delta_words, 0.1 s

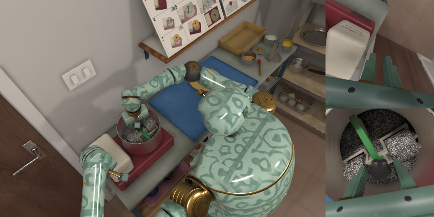R -188 875 581, -1 100 0, -89 -1 -46, 50. L -282 791 297, -17 98 11, -52 0 -85, 16. Base. Camera 1078, -6 79 61, 100 8 0

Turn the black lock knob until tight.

R left 1 ccw 29 L right 0 B500500500
